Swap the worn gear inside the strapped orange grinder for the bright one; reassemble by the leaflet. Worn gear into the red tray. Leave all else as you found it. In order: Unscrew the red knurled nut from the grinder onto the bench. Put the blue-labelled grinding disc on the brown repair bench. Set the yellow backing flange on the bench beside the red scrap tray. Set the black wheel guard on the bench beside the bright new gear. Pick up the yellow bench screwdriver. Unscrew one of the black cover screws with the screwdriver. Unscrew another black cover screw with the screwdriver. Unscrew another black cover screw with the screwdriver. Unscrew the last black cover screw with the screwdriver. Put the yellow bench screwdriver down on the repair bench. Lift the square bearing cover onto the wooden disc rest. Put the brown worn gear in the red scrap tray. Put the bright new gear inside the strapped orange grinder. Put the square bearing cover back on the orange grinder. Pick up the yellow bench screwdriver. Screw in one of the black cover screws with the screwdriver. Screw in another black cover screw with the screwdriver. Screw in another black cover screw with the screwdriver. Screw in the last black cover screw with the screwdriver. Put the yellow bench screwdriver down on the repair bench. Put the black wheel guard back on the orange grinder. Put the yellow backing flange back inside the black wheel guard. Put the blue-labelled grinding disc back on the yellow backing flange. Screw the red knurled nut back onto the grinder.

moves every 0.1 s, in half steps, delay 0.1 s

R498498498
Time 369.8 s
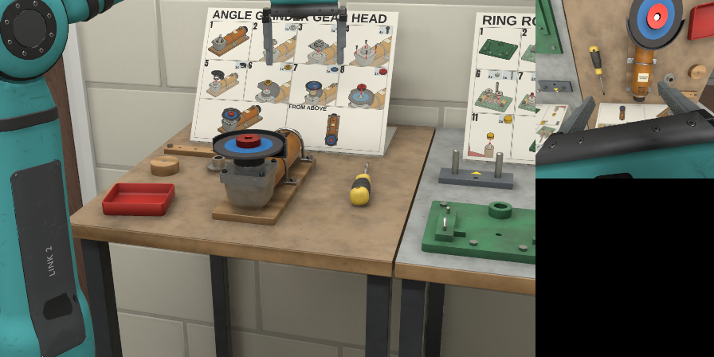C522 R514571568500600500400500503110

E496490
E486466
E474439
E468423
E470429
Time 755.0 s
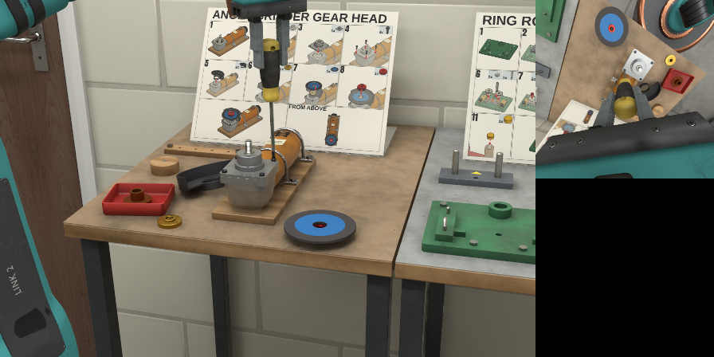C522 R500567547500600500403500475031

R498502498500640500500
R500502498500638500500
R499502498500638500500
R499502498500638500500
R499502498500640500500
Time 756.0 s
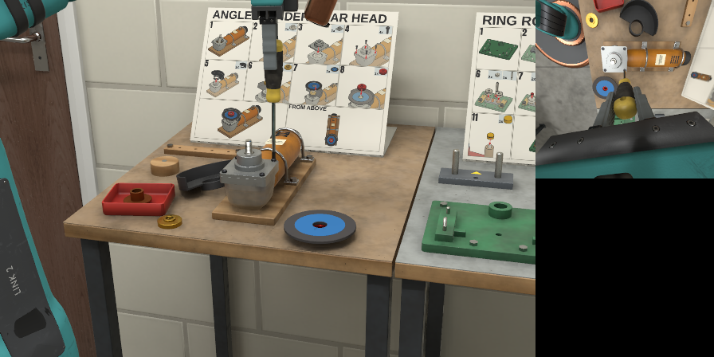C522 R500567547500600500527500596031

R499502498501638502500
R499502498500640500500
R499502499500640500500
R498502499500640500500
R499502497500632500500
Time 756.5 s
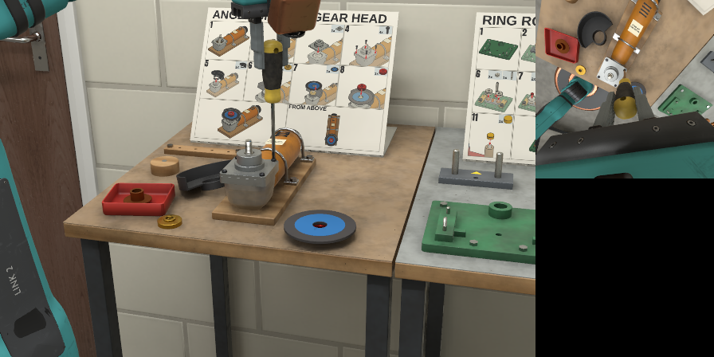C522 R500567547500600500597500526031

R498502498500592500500
R500502498500548500500
hold
hold
hold
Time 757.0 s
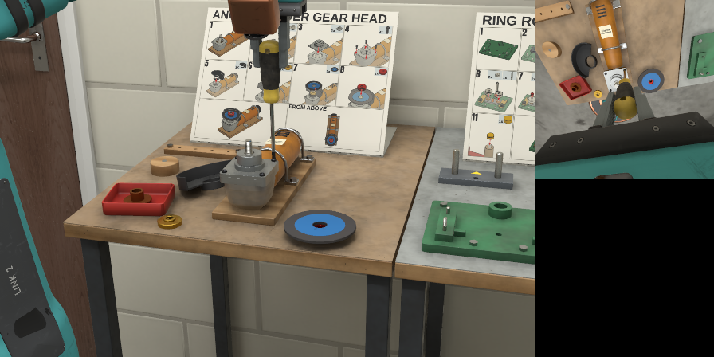C522 R500567547500600500597500475031

R500494498500486500500
R500486498500466500500
R500486498500428500500
R500490498502394500500
R498494498502372500500
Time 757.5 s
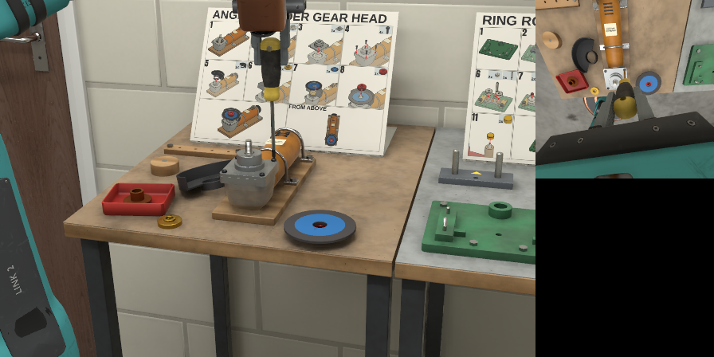C522 R500566547500600500600500502031

R498496498500366500500
R499496497500364500500
R498498499500364500500
R499498499501364499500
R497498500502362499500
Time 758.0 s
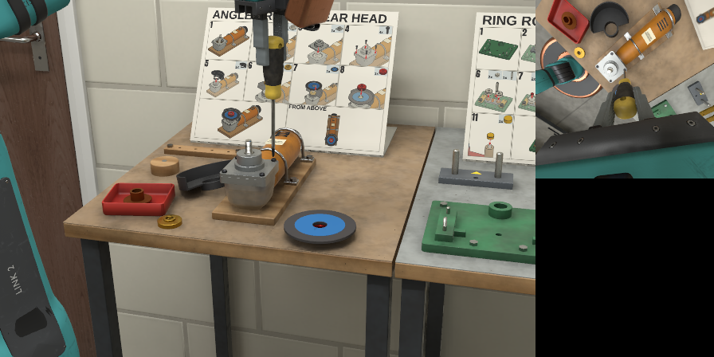C522 R500566547500600500550501587031

R497496499502362499500
R498496498500362500500
R498496498500364500500
R498498498500364500500
R497498497502364501500
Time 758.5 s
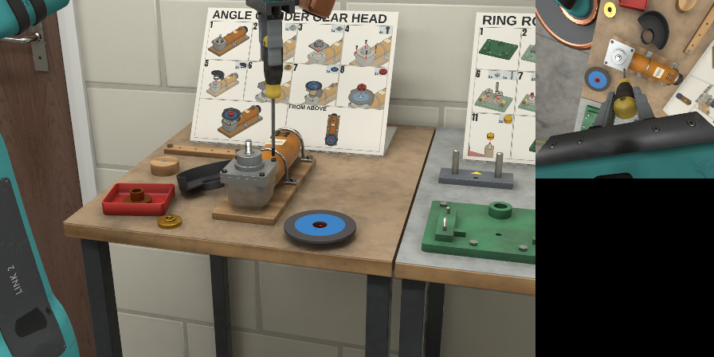C522 R500565547500600500450500587031

R498498496502362501500
R497496497500362500500
R498498497500362500500
R497498499500364500500
R498498496500364500500
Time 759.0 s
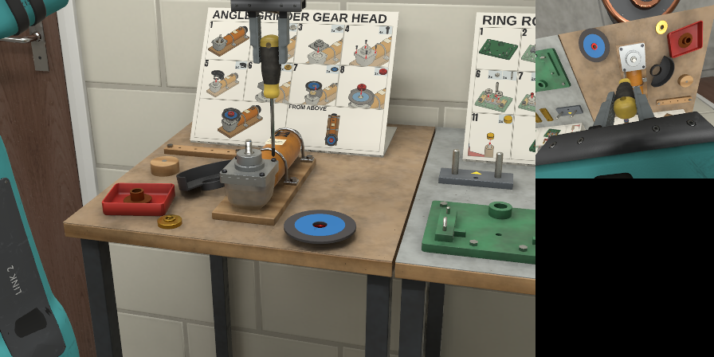C522 R499566547500600500400500500031

R498496498500364500500
R499496497500362500500
R499498497499362502500
R500500497499370501500
R500506497500410500500
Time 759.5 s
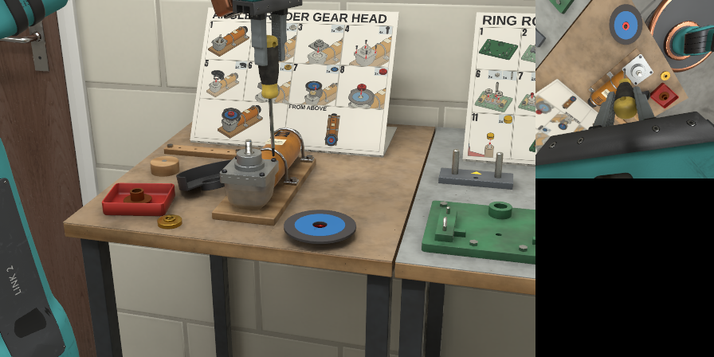C522 R499566547500600500449500414031

R499512498500462500500
R499510498500532500500
R498506499500586500500
R497502499500620500500
R499502498500634500500
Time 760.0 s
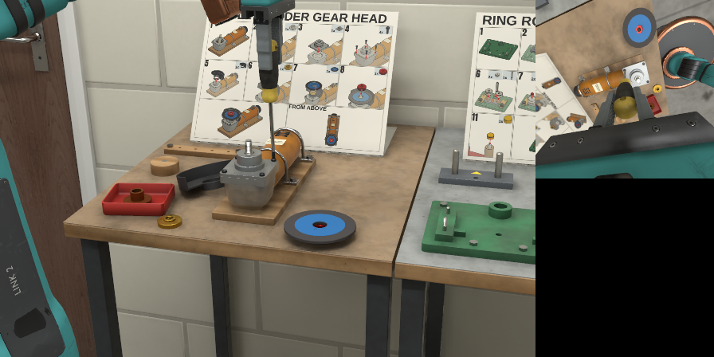C522 R500567547500600500447500415031

R499502498500638500500
R498502499500640500500
R498502499500640500500
R499502498500640500500
R500502498500638500500
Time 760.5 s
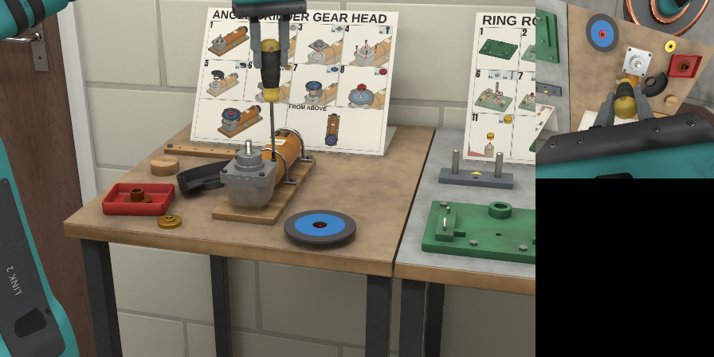C522 R500567547500600500400500503031

R500502498500638500500
R499502498500638500500
R499502498500640500500
R499502499500640500500
R498502499500640500500
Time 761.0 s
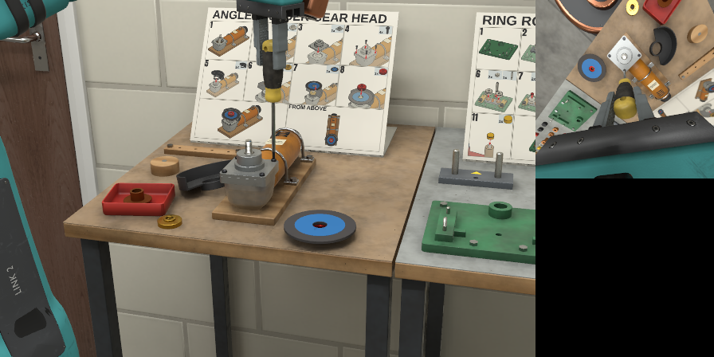C522 R500567547500600500452500588031

R499502497500638500500
R498502498500638500500
R500502498500638500500
R500502498500640500500
R499502498500640500500
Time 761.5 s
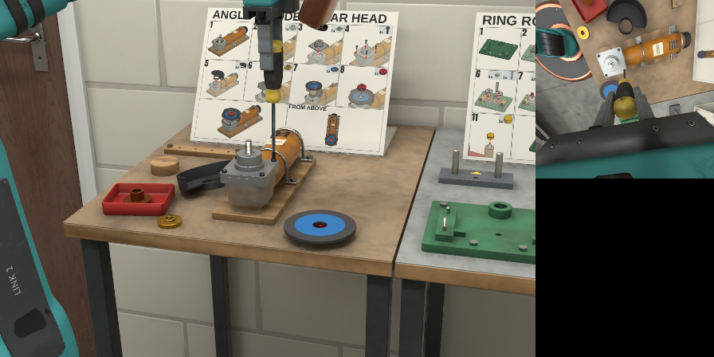C522 R500567547500600500552500586031

R499502498500640500500
R500502497500638500500
R499502497500630500500
R499502498500592500500
R498502498500550500500
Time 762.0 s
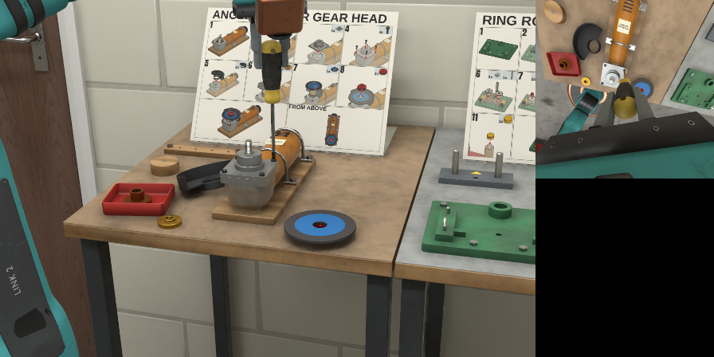C522 R500567547500600500600500501031

hold
hold
R500502498
R500500498500498500500
R500494498500484500500
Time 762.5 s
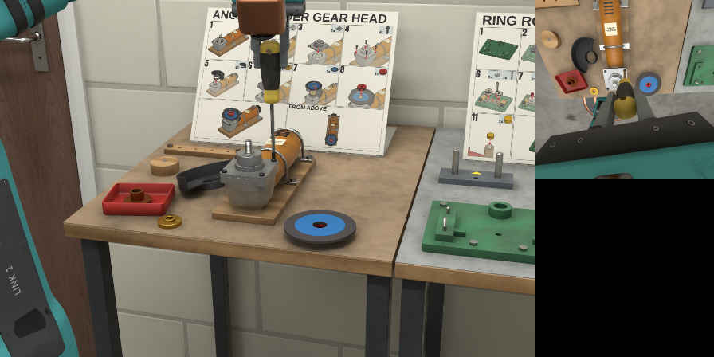C522 R500567547500600500599500489031

R500486498500464500500
R500486498500428500500
R498490498500396500500
R498494498500374500500
R498496499500366500500
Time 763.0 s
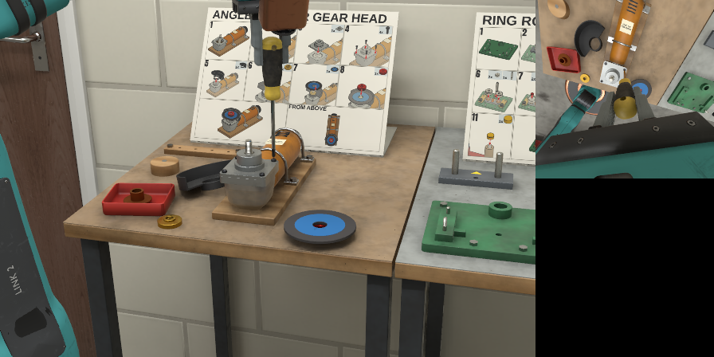C522 R500566547500600500590500544031

R498496499500364500500
R498498499501362498500
R499498498502362499500
R498498496502362499500
R498496499500364500500
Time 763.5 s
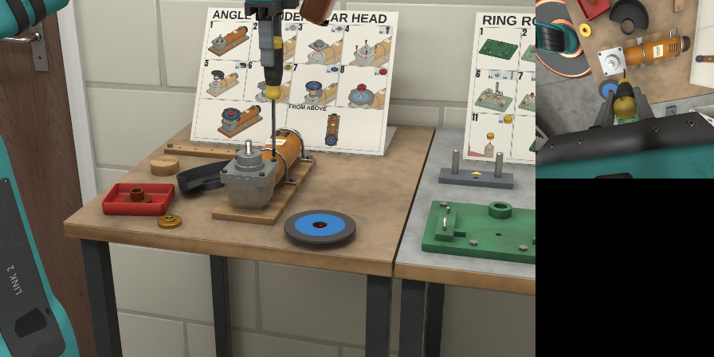C522 R500566547500600500507500600031

R498496498500364500500
R498496498500364500500
R499498497500362500500
R497498498500362500500
R497498497501362501500
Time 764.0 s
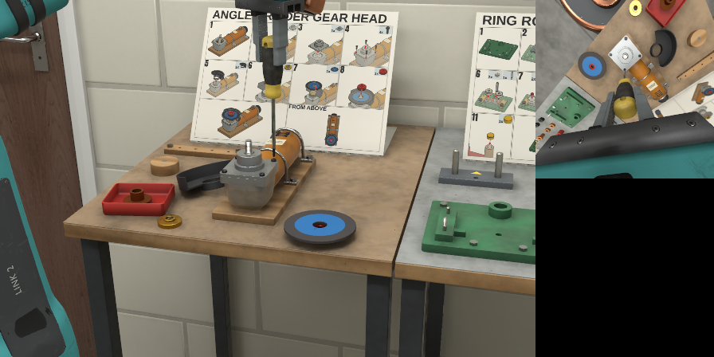C522 R500566547501600500417501556031

R498498497501364502500
R498498496501364502500
R498496498500364500500
R498496498500362500500
R499496498500362500500
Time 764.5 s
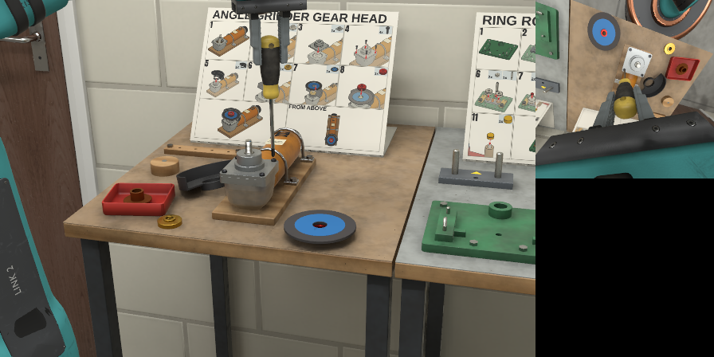C522 R499566547500600500410500457031

R499498497500362500500
R500498497500364500500
R499500496500370500500
R498506496500410500500
R499512498500460500500
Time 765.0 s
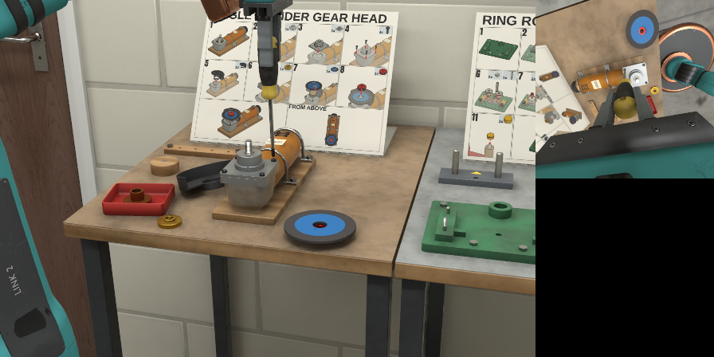C522 R499566547500600500484500401031

R500510498500532500500
R500506498500586500500
R498502498500622500500
R497502499500634500500
R497502499500638500500
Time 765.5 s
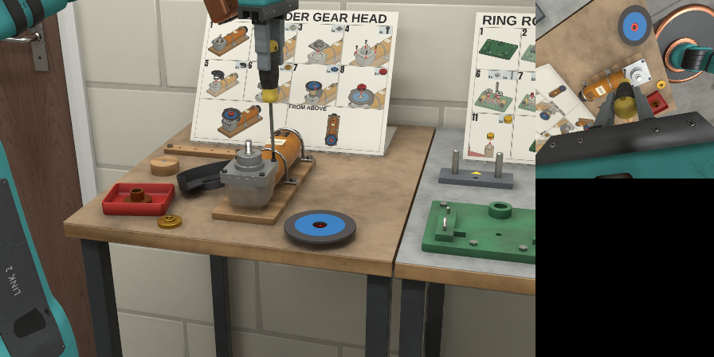C522 R499567547500600500434500425031

R499502499500640500500
R498502499499640502500
R498502499499640502500
R498502498500638500500
R498502498500638500500
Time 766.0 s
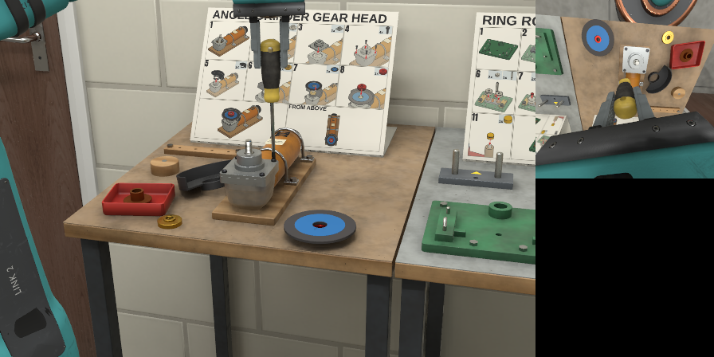C522 R500567547500600500402500520031

R500502498500640500500
R499502498501640502500
R499502498500640500500
R499502499500638500500
R498502499500638500500
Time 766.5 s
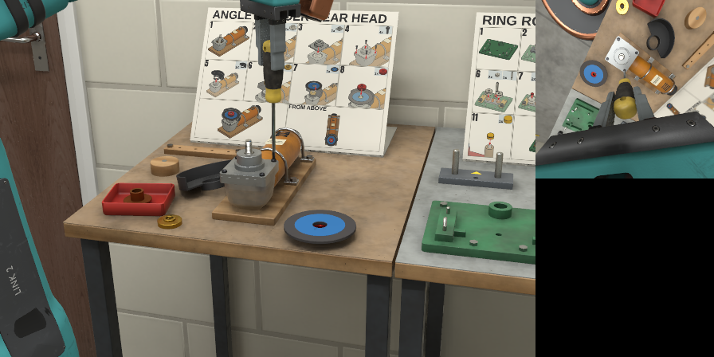C522 R500567547500600500468500595031

R499502497500638500500
R500502498500640500500
R500502498500640500500
R499502498501640502500
R499502498500640500500
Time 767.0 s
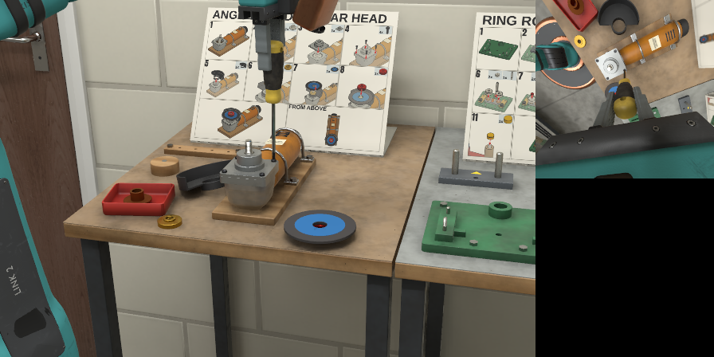C522 R500567547500600500566500575031

R499502498500638500500
R500502497500630500500
R499502497500592500500
R499502498500550500500
hold
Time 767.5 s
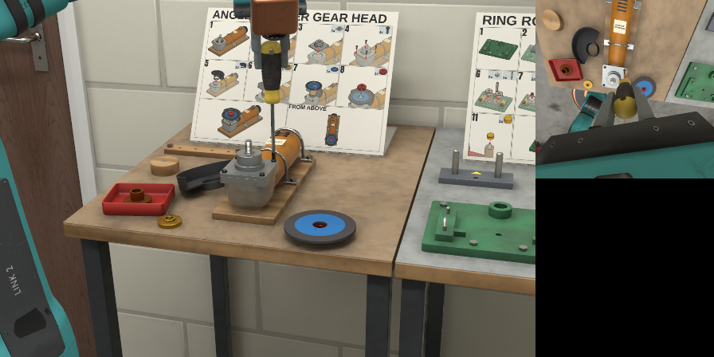C522 R500567547500600500600500504031

hold
hold
R500494498500484500500
R500486498500464500500
R500486498500432500500
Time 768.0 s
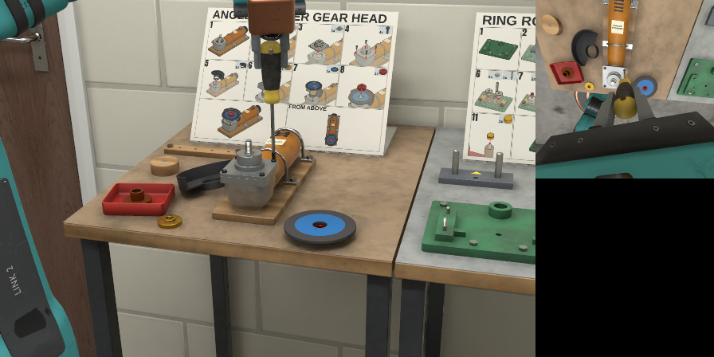C522 R500567547500600500599500511031

R498490498502404500500
R498494498502386500500
R498496499500378500500
R498496499500376500500
R499498499500376500500
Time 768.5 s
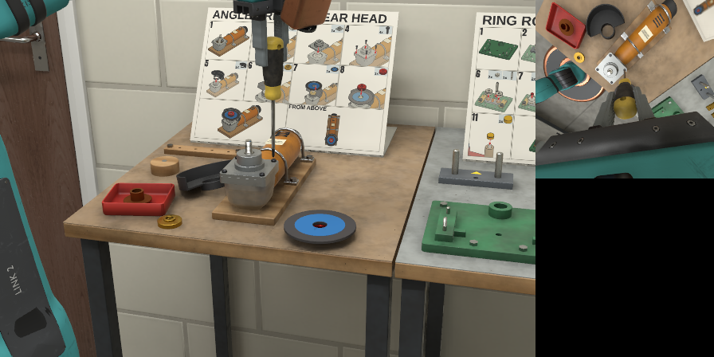C522 R500566547500600500551500586031

R499498498502376499500
R499498498502376499500
R498496499502376499500
R498496498500376500500
R496496498500376500500
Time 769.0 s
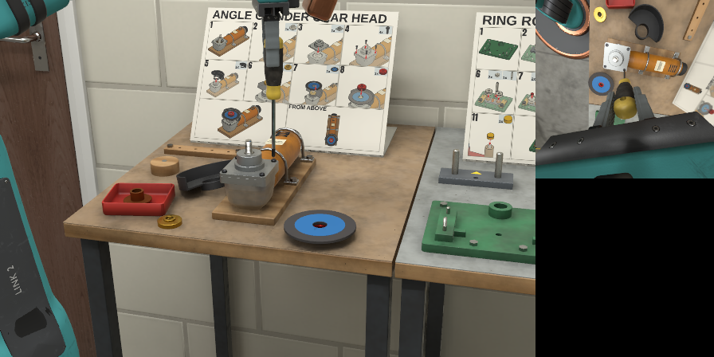C522 R500566547500600500470500595031

R497498497500376500500
R497498496500376500500
R498498499502376501500
R499498498501376502500
R499498498500384500500
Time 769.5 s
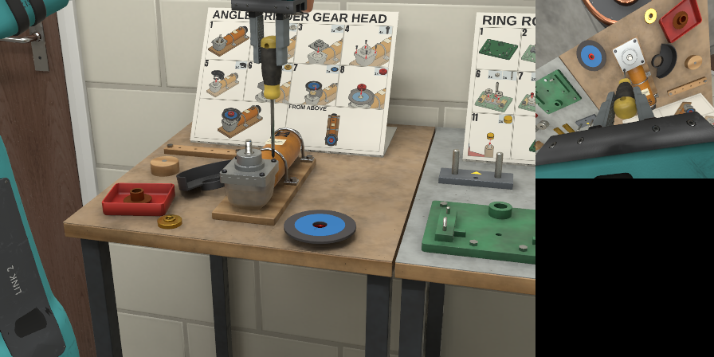C522 R500566547500600500405500531031

R499506496500418500500
R497512496500466500500
R498512498500532500500
R498506498500588500500
R500502498500622502500
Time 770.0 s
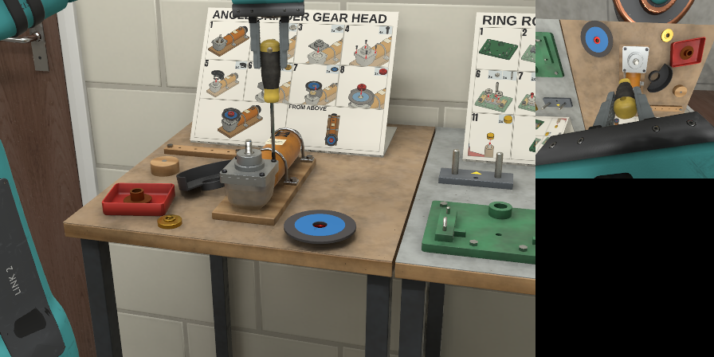C522 R500567547500600500402500518031

R500502498500636502500
R499502498500638500500
R499502498500638500500
R499502499500638500500
R498502499499640502500
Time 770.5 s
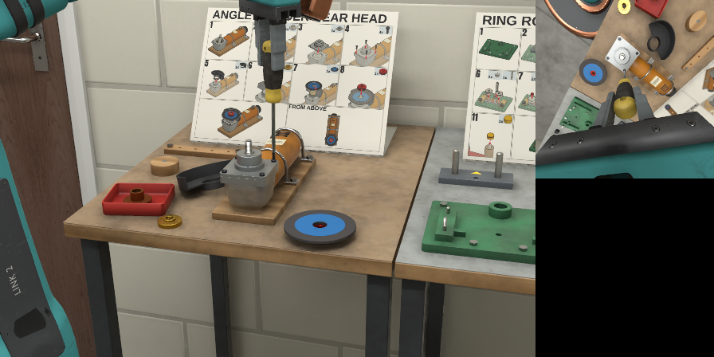C522 R500567547500600500474500597031

R498502499499640502500
R498502498500640500500
R498502498500640500500
R499502498501640502500
R499502498501640502500
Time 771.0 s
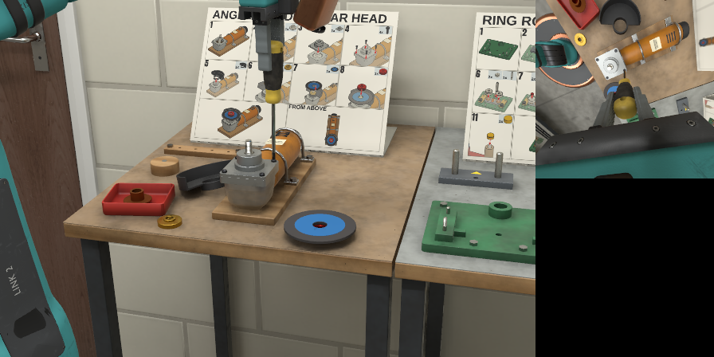C522 R500567547501600500563500578031

R499502498501632502500
R498502499500594500500
R498502499500552500500
hold
hold
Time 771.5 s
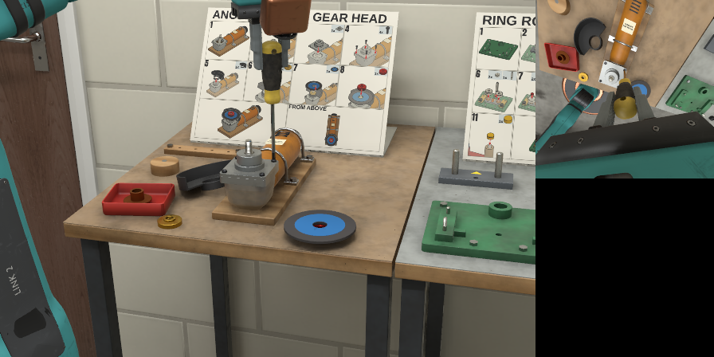C522 R500567547501600500596500529031

hold
R504474501502506501500
R512450508504508501500
R541442533510516503500
R571440558517526499500
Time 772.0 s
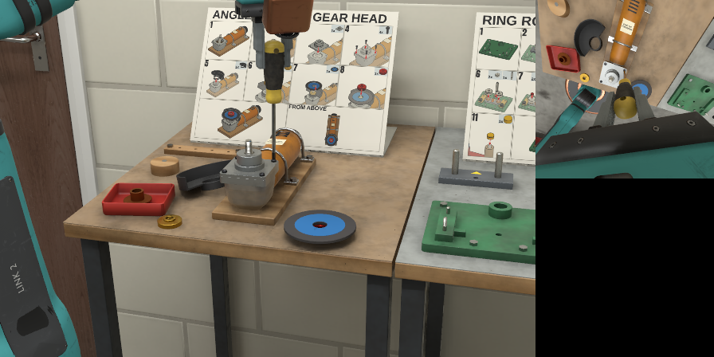C522 R502565549497600500597502525031

R595462578519532497500
R606504588518530502500
R605520588518530501500
R603526584520530500500
R600534584520530499500
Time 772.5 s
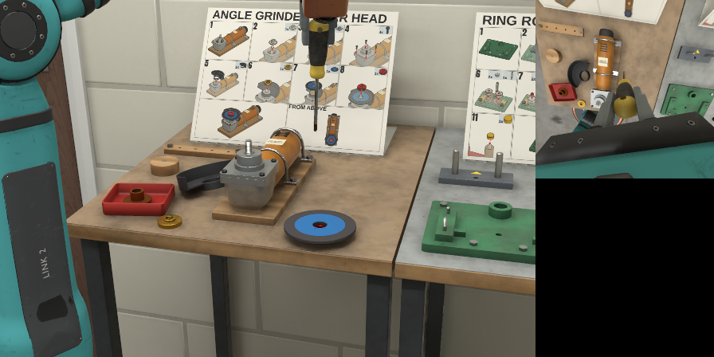C522 R524563567499599514600500503031

R598546581518530498500
R589562573516528498500
R576578560514524497500
R548590537
R523594517
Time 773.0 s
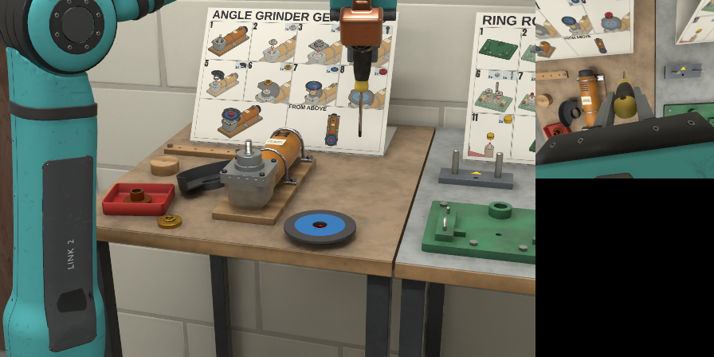C522 R542578583504597524599500484031

R505578503
R498556498
R498528498
hold
R498500498
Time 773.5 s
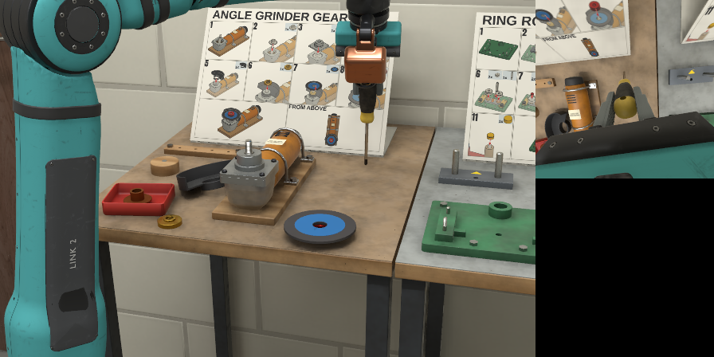C522 R543589583504597525599500483031

hold
hold
R498498498500500500508
R497500494
R494506477494500501500
R490514453488500502500
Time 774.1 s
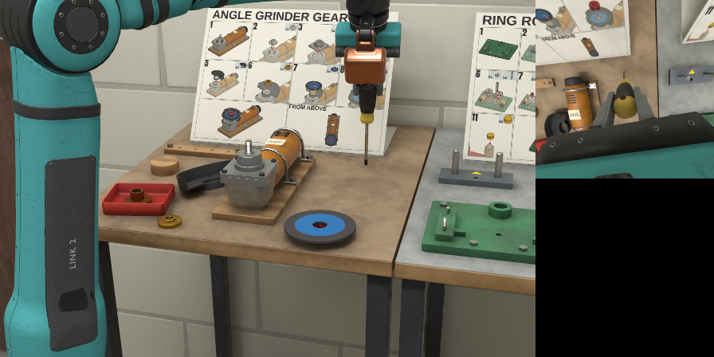C522 R543590582504597525599500483032

R487526433480500503508
R487536423476502502500
R487544421474502502500
R485550425472500505500
R486556429476500504500
